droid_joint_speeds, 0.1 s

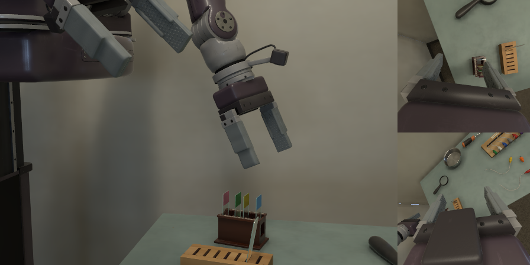R joints 54 -7 39 138 -52 -40 30, 323 -363 307, 72 -13 -68, -39 -89 -24, 94. L joints -38 22 60 76 82 -10 104, 432 -55 143, 42 -11 -90, -48 -87 -12, 94. Torso joints 863. Camera 470 -860 292, -19 97 -15, 98 19 0

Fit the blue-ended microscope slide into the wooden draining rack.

[-0.03, 0.06, -0.21, 0.16, 0.04, 0.00, -0.02, 0.00, -0.31, 0.20, 0.14, -0.22, -0.60, -0.46, 1.35, 0.00, -0.015]
